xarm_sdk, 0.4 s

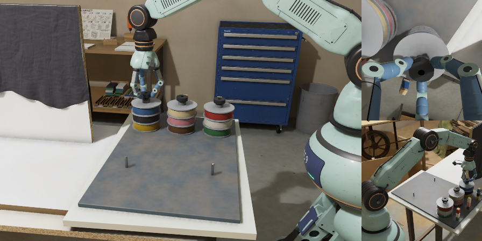R 601 -191 193, -1 0 -100, 99 -10 -1, 33, tips 0 -23 146, 21 12 146, -22 13 146. Base. Camera 411 840 554, 6 -91 -41, -100 -7 2
arm.set_servo_cartesian([601.0, -190.8, 192.8, -179.6, -0.2, 84.0])
arm.set_gripper_position(195)
arm.move_thumb(0.0, -23.5, 146.3)
arm.move_index(20.6, 11.8, 146.3)
arm.move_middle(-22.1, 12.9, 146.0)
base.move(0.0, 0.0, 0.0)

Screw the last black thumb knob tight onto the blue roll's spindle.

arm.set_servo_cartesian([602.8, -190.7, 192.7, -179.6, 0.3, 28.4])
arm.set_gripper_position(107)
arm.move_thumb(0.0, -12.9, 141.6)
arm.move_index(7.5, 5.8, 141.0)
arm.move_middle(-7.9, 5.1, 139.4)
